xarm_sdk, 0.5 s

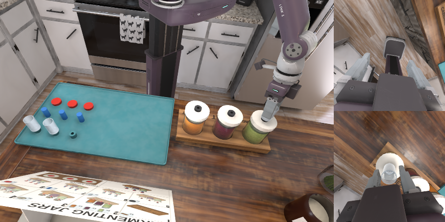R 590 -153 183, 18 1 -98, 7 -100 0, 48. L 385 153 299, 0 0 -100, 0 -100 0, 94. Base. Camera 664 -715 641, -46 45 -76, 63 77 8
right.set_servo_cartesian([589.8, -153.2, 182.7, 179.7, -10.6, 4.3])
right.set_gripper_position(432)
left.set_servo_cartesian([385.1, 152.5, 299.2, -179.9, 0.1, 0.0])
left.set_gripper_position(850)
base.move(0.0, 0.0, 0.0)

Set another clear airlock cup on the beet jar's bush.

right.set_servo_cartesian([581.9, -163.3, 224.5, 179.7, -10.7, 2.8])
right.set_gripper_position(469)
left.set_servo_cartesian([384.9, 152.6, 299.3, -179.9, 0.1, 0.0])
base.move(-0.1, -0.1, 0.0)
